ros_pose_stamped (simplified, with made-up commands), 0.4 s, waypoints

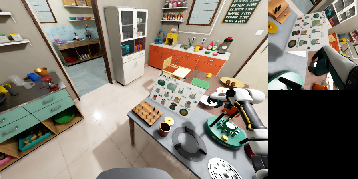R 508 -585 221, 11 -27 -96, 91 41 -1, 12, tips 15 28 124, 15 66 126, 6 44 74, -10 40 66, -21 39 59. Base. Head -1 39. Camera 81 -8 727, 77 -1 -64, -2 -100 0
pose: {position: {x: 0.5078, y: -0.5851, z: 0.2207}, orientation: {x: 0.538, y: 0.830, z: -0.082, w: 0.120}}
gripper: {position: 0.0115}
thumb: {thumb_x: 0.0148, thumb_y: 0.0281, thumb_z: 0.1241}
index: {index_x: 0.0151, index_y: 0.0656, index_z: 0.1256}
middle: {middle_x: 0.0062, middle_y: 0.0436, middle_z: 0.0740}
ring: {ring_x: -0.0098, ring_y: 0.0402, ring_z: 0.0657}
little: {little_x: -0.0214, little_y: 0.0386, little_z: 0.0592}
base: {forward: 0.0000, left: 0.0000, turn_left: 0.000}
head: {pan: -0.015, tilt: 0.681}

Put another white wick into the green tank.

pose: {position: {x: 0.5606, y: -0.4469, z: 0.1916}, orientation: {x: 0.464, y: 0.880, z: -0.059, w: 0.087}}
gripper: {position: 0.0116}
thumb: {thumb_x: 0.0150, thumb_y: 0.0280, thumb_z: 0.1241}
index: {index_x: 0.0150, index_y: 0.0655, index_z: 0.1255}
middle: {middle_x: 0.0065, middle_y: 0.0438, middle_z: 0.0745}
ring: {ring_x: -0.0099, ring_y: 0.0402, ring_z: 0.0658}
little: {little_x: -0.0214, little_y: 0.0384, little_z: 0.0593}
